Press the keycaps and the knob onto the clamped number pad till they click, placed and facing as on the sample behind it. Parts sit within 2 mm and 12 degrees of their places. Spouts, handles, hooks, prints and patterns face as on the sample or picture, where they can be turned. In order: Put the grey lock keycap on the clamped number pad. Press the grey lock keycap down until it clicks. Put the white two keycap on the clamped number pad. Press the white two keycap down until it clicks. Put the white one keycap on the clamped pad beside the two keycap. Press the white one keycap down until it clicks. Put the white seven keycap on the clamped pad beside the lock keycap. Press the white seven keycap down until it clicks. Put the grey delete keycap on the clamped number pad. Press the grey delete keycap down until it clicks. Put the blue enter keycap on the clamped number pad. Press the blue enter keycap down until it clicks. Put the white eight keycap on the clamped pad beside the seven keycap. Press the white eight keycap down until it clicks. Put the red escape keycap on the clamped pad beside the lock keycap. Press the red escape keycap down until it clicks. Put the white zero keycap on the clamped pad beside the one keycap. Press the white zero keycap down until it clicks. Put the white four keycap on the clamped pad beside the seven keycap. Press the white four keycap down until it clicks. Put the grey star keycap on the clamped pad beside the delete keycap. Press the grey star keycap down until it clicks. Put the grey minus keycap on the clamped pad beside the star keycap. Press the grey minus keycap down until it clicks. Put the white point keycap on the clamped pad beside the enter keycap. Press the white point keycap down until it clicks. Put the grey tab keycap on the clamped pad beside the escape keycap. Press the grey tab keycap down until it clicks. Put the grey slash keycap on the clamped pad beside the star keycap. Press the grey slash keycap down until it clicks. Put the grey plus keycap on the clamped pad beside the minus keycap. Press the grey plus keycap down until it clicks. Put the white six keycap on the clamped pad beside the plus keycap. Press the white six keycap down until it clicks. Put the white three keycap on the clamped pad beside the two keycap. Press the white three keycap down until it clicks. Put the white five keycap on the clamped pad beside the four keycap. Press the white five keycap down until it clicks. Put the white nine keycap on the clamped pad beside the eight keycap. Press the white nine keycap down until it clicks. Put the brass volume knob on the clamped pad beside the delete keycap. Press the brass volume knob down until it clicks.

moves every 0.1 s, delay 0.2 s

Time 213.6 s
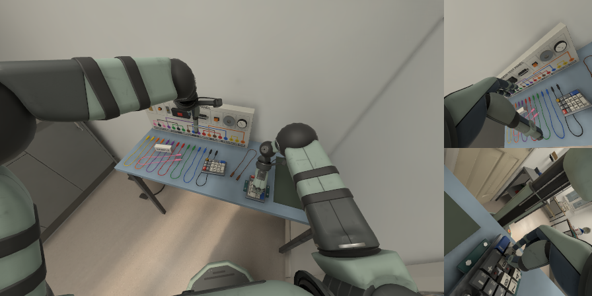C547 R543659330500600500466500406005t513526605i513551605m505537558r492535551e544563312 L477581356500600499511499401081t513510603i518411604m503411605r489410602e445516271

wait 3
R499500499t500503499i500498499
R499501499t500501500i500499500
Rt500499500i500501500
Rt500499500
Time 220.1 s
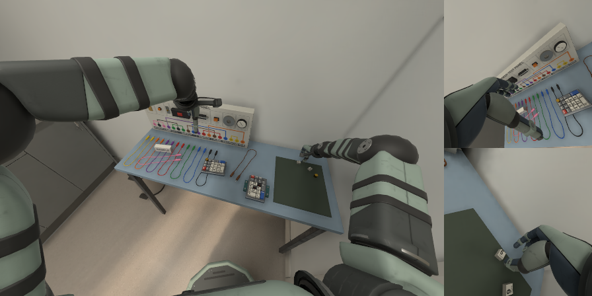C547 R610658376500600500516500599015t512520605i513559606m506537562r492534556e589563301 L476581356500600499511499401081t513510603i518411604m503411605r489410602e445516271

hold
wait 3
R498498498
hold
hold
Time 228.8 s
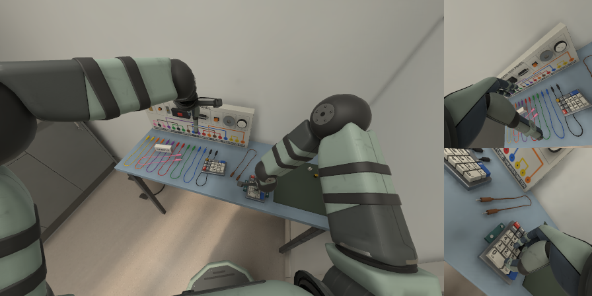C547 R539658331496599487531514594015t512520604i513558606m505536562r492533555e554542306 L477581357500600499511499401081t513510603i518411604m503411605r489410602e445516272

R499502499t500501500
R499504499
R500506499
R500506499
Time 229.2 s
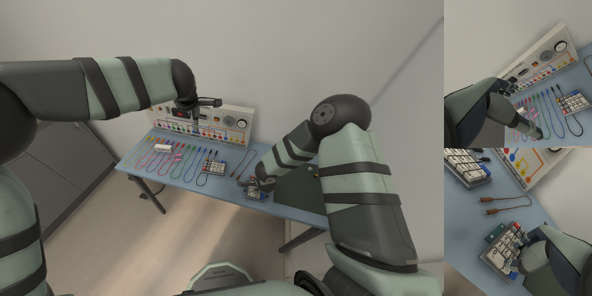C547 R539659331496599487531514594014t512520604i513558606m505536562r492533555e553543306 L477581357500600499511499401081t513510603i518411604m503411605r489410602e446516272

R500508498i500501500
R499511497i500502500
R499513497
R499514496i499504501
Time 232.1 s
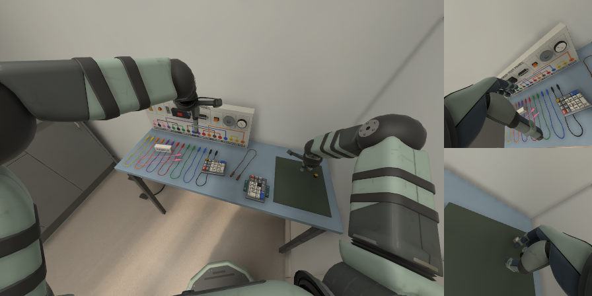C547 R613657361498600499583502556014t512521604i513558605m505536562r492533555e582553303 L476581357500600499511499401081t513510603i518411604m503411605r489410602e445516272

R521502508501506498500
R510501503501503499500
R503499500
hold
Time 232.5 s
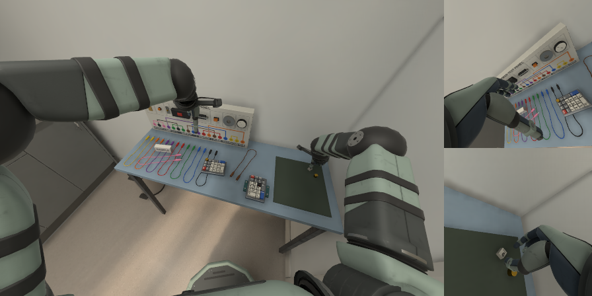C547 R621658364500600499587500550014t512521604i513558605m505536562r492533555e583560304 L476581356500600499511499401081t513510603i518411604m503411605r489410602e445516271

hold
R499499499
R499501499
R498507500500503500500
R498514501500505500500
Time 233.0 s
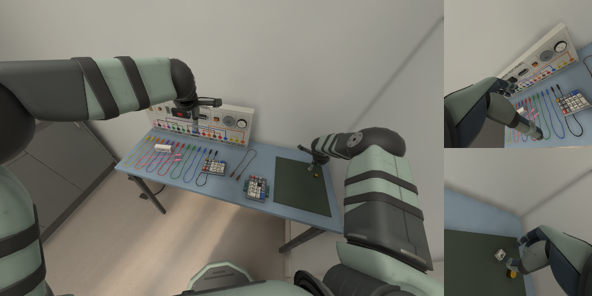C547 R621658364500600500587500549014t512521604i513558605m505536562r492533555e583560304 L476581356500600499511499401081t513510603i518411604m503411605r489410602e445516272

R498517501
R499514500
R499509499
R499505498
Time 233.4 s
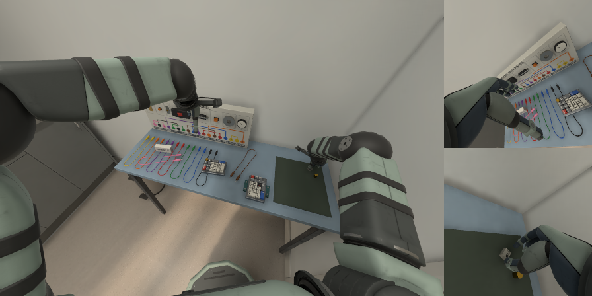C547 R621664365500600500589500545014t512521604i513558605m505536562r492533555e581567306 L476581356500600499511499401081t513510603i518411604m503411605r489410602e445516271

hold
hold
hold
R500499499
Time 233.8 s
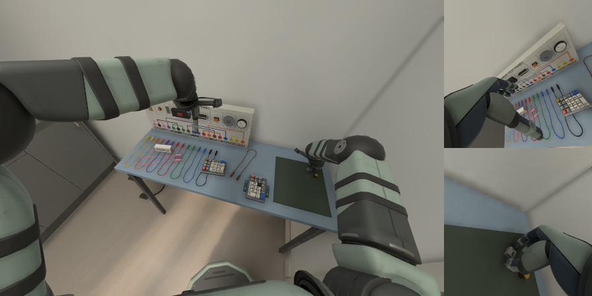C547 R621666365500600500589500546014t512521604i513558605m505536562r492533555e581568307 L476581356500600499511499401081t513510603i518411604m503411605r489410602e445516272

Ri500498500
Rt500503500i500495500
Ri500495500
Rt500504500i500495500
Rt500504500i500494500
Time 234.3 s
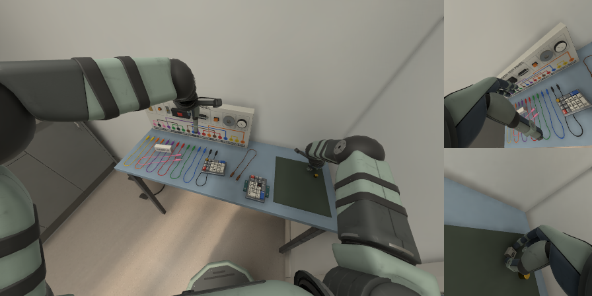C547 R621667365500600500589500546010t512523604i513555605m505536562r492533555e581568307 L476581356500600499511499401081t513510603i518411604m503411605r489410602e445516272

Ri501494500
Rt500504500
Rt501503499i501496498
R499497499t501504499m500500498r500501498
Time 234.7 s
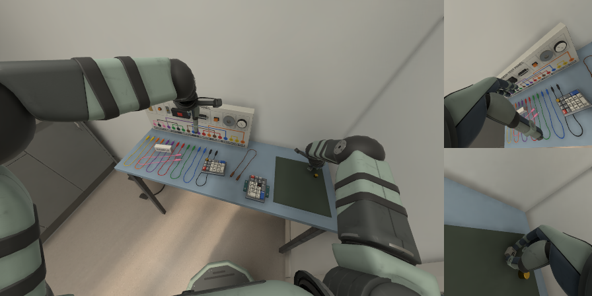C547 R621666365500600500589500546006t512525604i513551606m505536562r492533555e581568307 L476581356500600499511499401081t513510603i518411604m503411605r489410602e445516272

R499488499m501500497r500500498
R499478498t500504499r500500498
R498475498500498500500m500500497r500500498
R495478497500495500500
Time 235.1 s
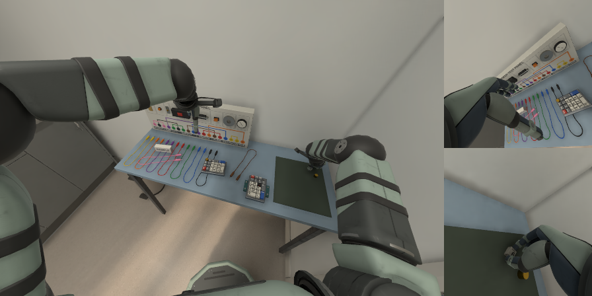C547 R621662365500600500589500546006t513525604i513551605m506536560r492534553e581564306 L476581356500600499511499401081t513510603i518411604m503411605r489410602e445516271

R489483496501486500500
R483487493501476500500
R477492490500466500500
R471495489500458499500
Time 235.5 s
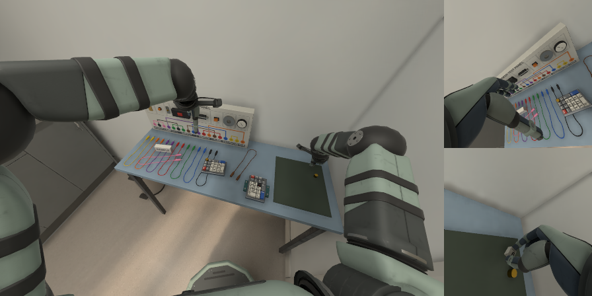C547 R618656364500600500582500557006t513525604i513551605m505537558r492534552e584555302 L476581356500600499511499401081t513510603i518411604m503411605r489410602e445516272

R468498488500453499500e518489484
R467499488500451500500e517494486
R467499487500451500500
R467499487500451500500
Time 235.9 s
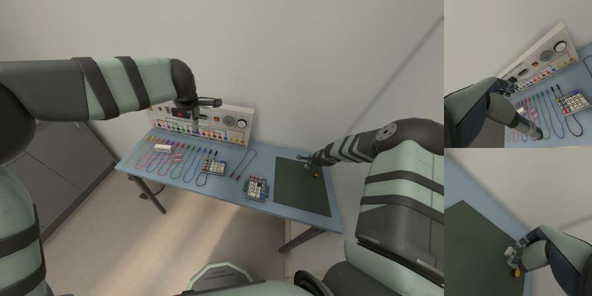C547 R605655360500600500527500596006t513525604i513551605m505537558r492534552e591548296 L476581357500600499511499401081t513510603i518411604m503411605r489410602e445516272

R467499488501451500500
R467499488501450500500
R466499487500450500500
R466499487500451500500
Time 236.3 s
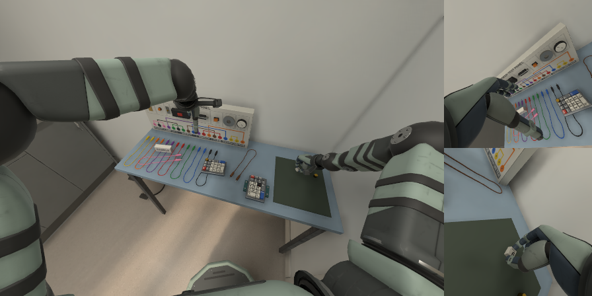C547 R593655356500600500467500594006t513525604i513551605m505537558r492534552e593550295 L476581357500600499511499401081t513510603i518411604m503411605r489410602e445516272

R466499487500451500500
R467499487500451500500
R467499487500451500500
R467499487500451500500
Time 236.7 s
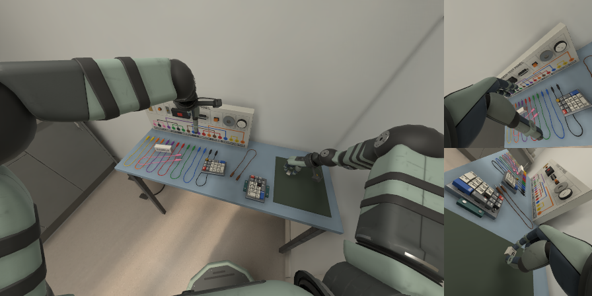C547 R580655351500600500413500550006t513525604i513551605m505537558r492534552e588555300 L476581357500600499511499401081t513510603i518411604m503411605r489410602e445516272

R467499487500452500500
R466500487500452500500
R466500487500452500500
R467500486500452499500
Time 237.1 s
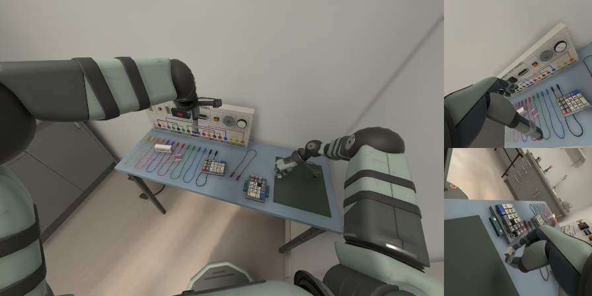C547 R565655346500600500404500473006t513525604i513551605m505537558r492534552e578562307 L476581356500600499511499401081t513510603i518411604m503411605r489410602e445516272

R467501486500452499500
R468503487500454500500
R473504489500461500500
R479503491500470500500t501504499r500501499
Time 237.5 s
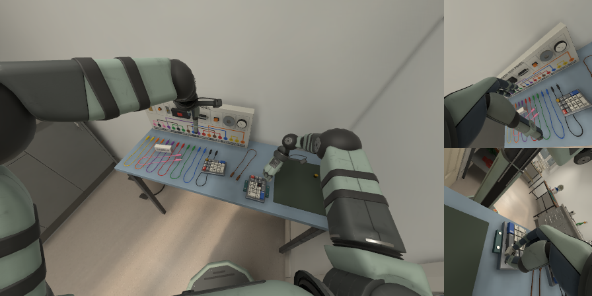C547 R553655342500600500436500423006t513525604i513551605m505537558r492534552e563568312 L476581356500600499511499401081t513510603i518411604m503411605r489410602e445516271

R487502493500482500500
R493501495500491500500
R498500496500497500500
hold
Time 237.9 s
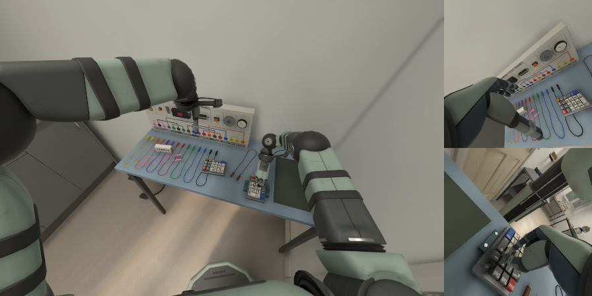C547 R546657339500600500470500405006t513525604i513551605m505537558r492535551e554570313 L477581356500600499511499401081t513510603i518411604m503411605r489410602e446516271

R500499498
hold
hold
R499502498
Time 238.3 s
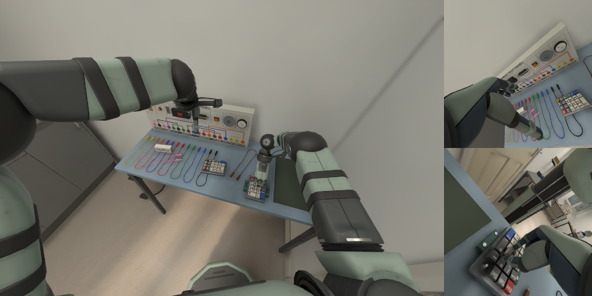C547 R545657339500600500470500404006t513525604i513551605m505537558r492535551e554570313 L477581356500600499511499401081t513510603i518411604m503411605r489410602e445516272

R498505498500501500500
R498505497
R499503498
hold
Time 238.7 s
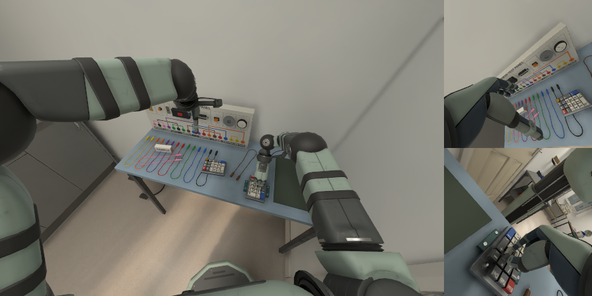C547 R545659339500600500469500405006t513525604i513551605m505537558r492535551e554572314 L477581356500600499511499401081t513510603i518411604m503411605r489410602e445516272

R500500498
hold
hold
hold
hold
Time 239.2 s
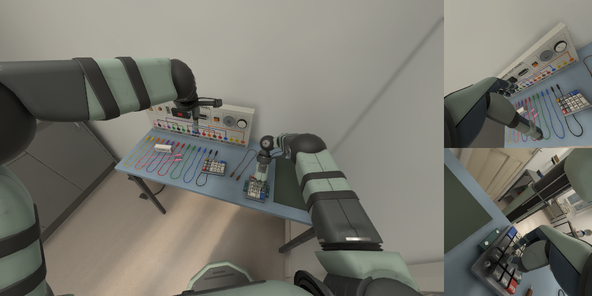C547 R545659339500600500469500405006t513525604i513551605m505537558r492535551e554572314 L477581356500600499511499401081t513510603i518411604m503411605r489410602e445516272

R499499497
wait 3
R499500497t500502500i500498500
Rt499500500i500499500
R499500498t500499500i500501500
hold
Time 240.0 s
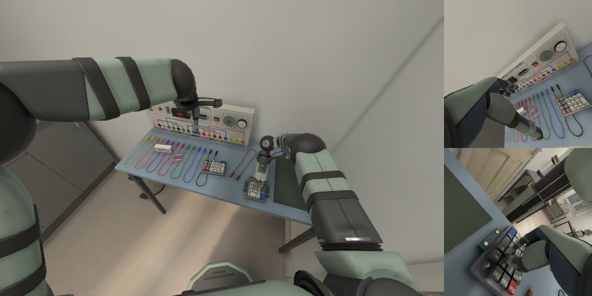C547 R545659339500600500469500405006t513525604i513551605m505537558r492535551e553572314 L477581356500600499511499401081t513510603i518411604m503411605r489410602e445516272

Rt501499500i500501500
Rt500499500i500502500
R499498498t500496500i500504500
R499497498t500497500i500505500m500500501r500500501
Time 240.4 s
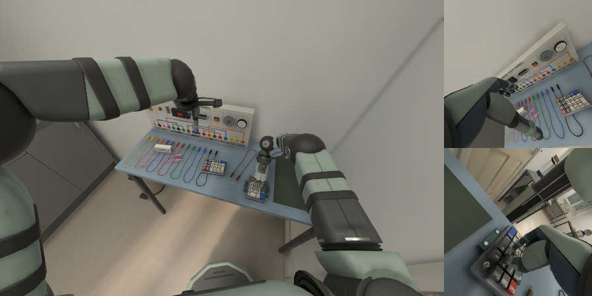C547 R545660339500600500470500405008t513524604i513552605m505537558r492535551e554572314 L477581356500600499511499401081t513510603i518411604m503411605r489410602e445516272

R500497499501500499500m500500502r500499503
R500497500503500499500i499502500
R500497503506500498500i499501500m500500502r500499503
R501496506509500497500m500500502
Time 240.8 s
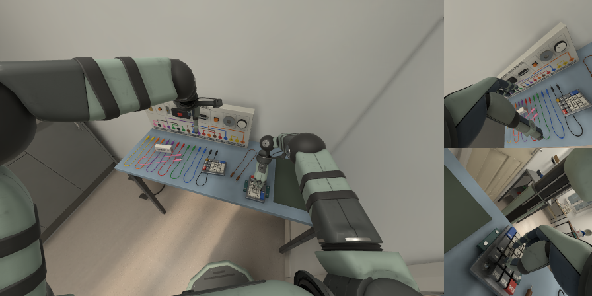C547 R545659339500600501469501405013t513521604i513557605m505536559r492534553e552571314 L477581356500600499511499401081t513510603i518411604m503411605r489410602e445516271

R501497506508500497500
R501497505506500498500m500500502r500500501
R501499502504500499500
hold
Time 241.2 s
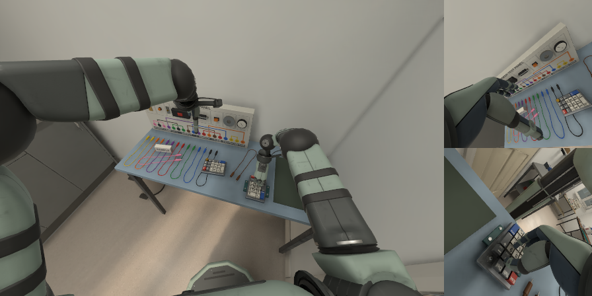C547 R546658342504599511470512405014t513521604i513558605m505536561r492534555e546567313 L477581356500600499511499401081t513510603i518411604m503411605r489410602e446516272

hold
hold
R499501498
R499503499
R499505499
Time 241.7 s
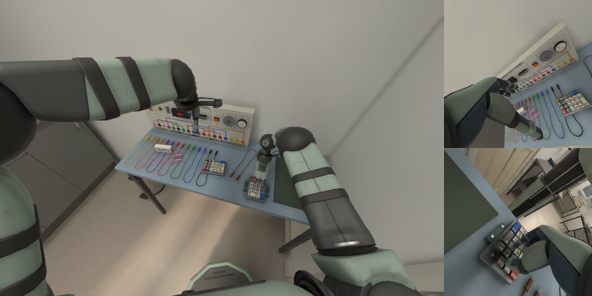C547 R546658343504599514470514406014t513521604i513558605m505536562r492534555e545566313 L477581356500600499511499401081t513510603i518411604m503411605r489410602e445516272

R500506498
R500508498i500501500
R500510499
R501512500500501500500
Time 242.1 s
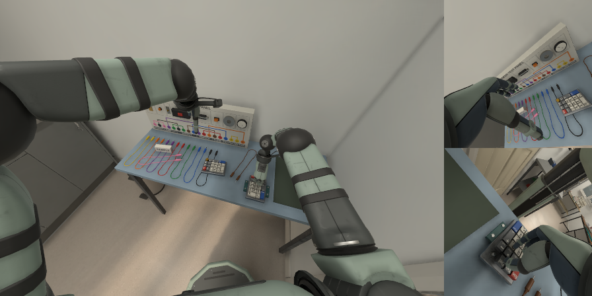C547 R546660344504599513470514406012t513521604i513555604m505536562r492534555e546568314 L477581357500600499511499401081t513510603i518411604m503411605r489410602e446516272

R501514500i500505502
Ri499506502
Ri499507503
Ri499509503
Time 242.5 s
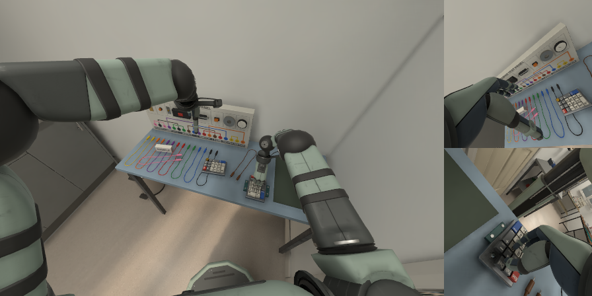C547 R546660344504599513470513406011t513521604i513553603m505536562r492534555e547570315 L477581357500600500511500401081t513510603i518411604m503411605r489410602e446516274

R502513502i499510503
R502512502i498512504
R502504502i498512504
R502495502i498513503
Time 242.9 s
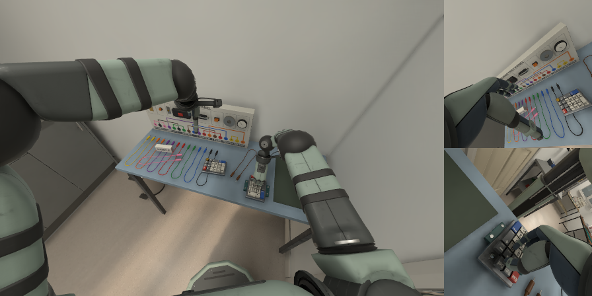C547 R546660344504599513470513406011t513521604i513553604m505536562r492534555e547570315 L477582357500600500511500401081t513510603i518411604m503411605r489410602e446516274

R501493500i498513502
R501491498501501500500
R504490497501505500500i500497499
R509492498500512500500i501492498
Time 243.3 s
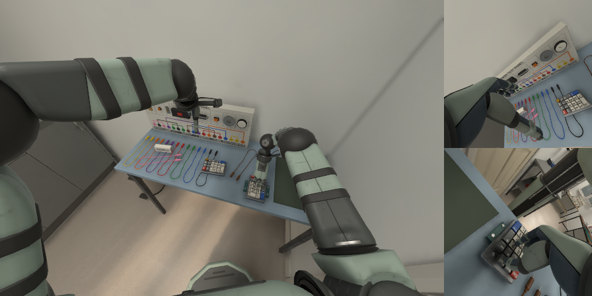C547 R546658343504599513469513406018t513521604i511567607m505536562r492534555e545566312 L476582356500600499511499401081t513510603i518411604m503411605r489410602e445516271

R519495501499523500500
R529497504499533501500
R537498505499542502500
R541498505498548502500i500499500
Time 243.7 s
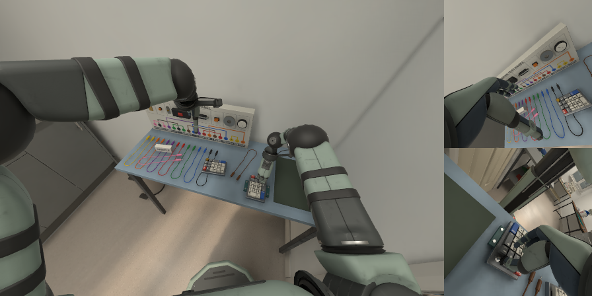C547 R554655344508599510442513419015t513520604i512559605m505536562r492534555e556564313 L477581356500600499511499401081t513510603i518411604m503411605r489410602e446516272

R543498505498550502500
R542498505499550502500
R542498505500550502500e542490481
R543499505500550502500
